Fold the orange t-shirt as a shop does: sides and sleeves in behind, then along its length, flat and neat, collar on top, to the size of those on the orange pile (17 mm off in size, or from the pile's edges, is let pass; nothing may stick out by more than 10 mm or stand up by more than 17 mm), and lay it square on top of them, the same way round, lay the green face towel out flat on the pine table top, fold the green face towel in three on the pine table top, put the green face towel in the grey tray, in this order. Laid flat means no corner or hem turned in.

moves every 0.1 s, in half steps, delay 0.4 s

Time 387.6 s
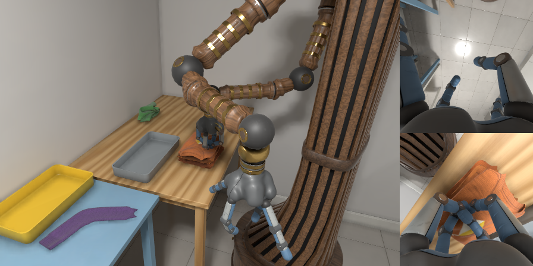C528 R515684553500600500406500534000t500503632i499503653m487501652r505488654e618598568 L534648396500600500582500557055t500537679i646500657m500463678r358500661e493570491

R504506500i528499371m512530370r461513368
R504506500t500486529i531500372m512533370
R504506502t500486529m513532371
Rt500486529i530501372m511531371
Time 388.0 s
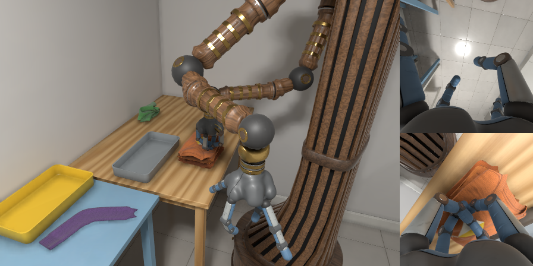C528 R515685553500600500406500534000t500504633i499502653m487501652r505488655e618598568 L534648396500600500582500557055t500537679i646500657m500463678r358500661e493570491

Rt500486529m512530369r461512368
Ri530502372m510531372
Rt500485529m510530369r461510368
Ri530503372m510532371r461511368
R504506500m508532370
R507506499t500486529i530504372m509532372r461510368
R512506499m506532371r461508368
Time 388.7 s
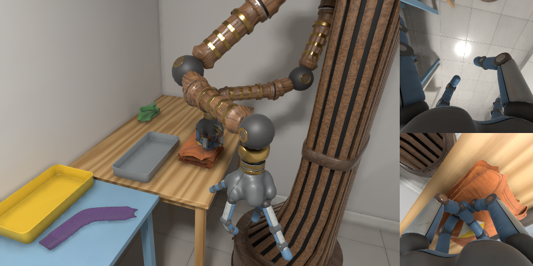C528 R515686553500600500406500534000t500506635i499502653m487501652r505488655e617598568 L534648396500600500582500557055t500537679i646500657m500463678r358500661e493570491

R514506498i530505372m506529369r461509368
R515506496m505530372r461508368e503506512
R515506496i530506372r461507368e503506517
R514504498m504533372
R514504498i530507372m505531371
Rm503531373r461506368
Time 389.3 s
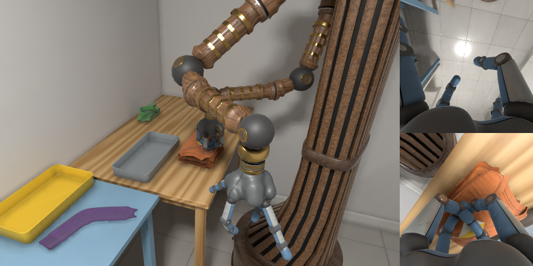C528 R516686553500600500406500535000t500505634i499502653m487501652r505488655e618599568 L534648396500600500582500557055t500537679i646500657m500463678r358500661e493570491

Ri530508373m503532371
Rm503529370
Ri530509373m503530372r461505368
Ri530508373
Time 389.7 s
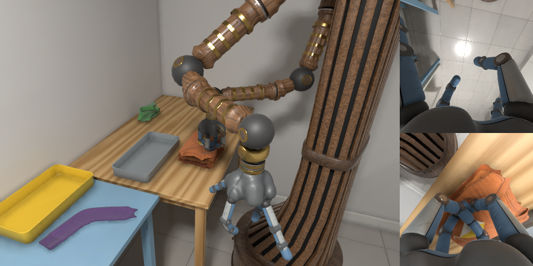C528 R518686552500600500406500535000t500505634i499502653m487501652r505488655e620600571 L534648396500600500582500557055t500537679i646500657m500463678r358500661e493570491

Ri530510373m503533372
Rt500485529i530509373m504531371r461504369
Ri530510373m503531373r461504368
Rt500485529m503528371
R506500501t500485528m504529369r461503369
R506492501t500485529m504532372r461504368
R506482501t500485529m503530372
R504472500t500486529m503532371r461503368e499502511
R504468500i516503373m510521370r473510367e496502513
R504468502i511499374m513512373r480513368
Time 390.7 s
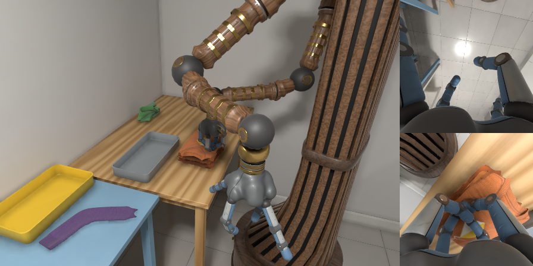C528 R518686552500600500406500535000t500506635i499502653m487501653r505488655e620600571 L534648396500600500582500557055t500537679i646500657m500463678r358500661e493570491

R502470501i509500375m514507374r481514369
R499472506t500485528i510498375m515507372r482514369
R497474512m514511373r483513369
R493476519t500484528i511497375m513510374r483512369
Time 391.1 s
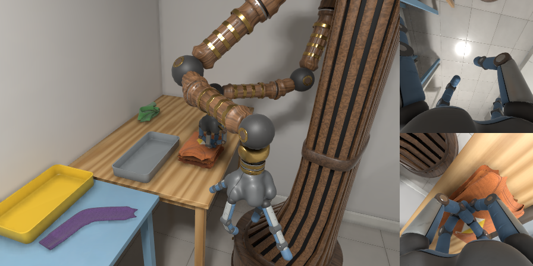C528 R519681552500600500406500534000t500505634i499502653m487501653r505489655e621601573 L534648396500600500582500557055t500537679i646500657m500463678r358500661e493570491

R492482521t500484527i512498375m512513372
R493486519i512496375m513512373
R494490513t500483527i513497375m511510374r483510369
R497494505t500483526i513496375m511509372
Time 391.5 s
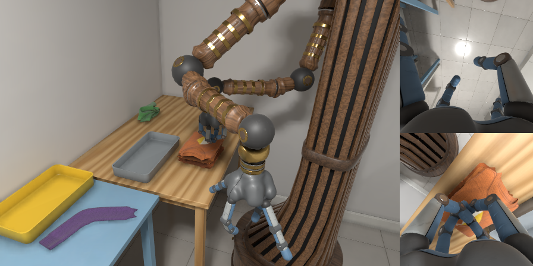C528 R518674553500600500406500534000t500505634i499503653m487501653r505488655e621601573 L534648396500600500582500557055t500537679i646500657m500463678r358500661e493570491

R502498501t500482526i514496375m510511374r483509369
Ri515495375m510510372r483508369
Rt500482526m508512374
R495500502t500481526i516494375m507514373r484507370
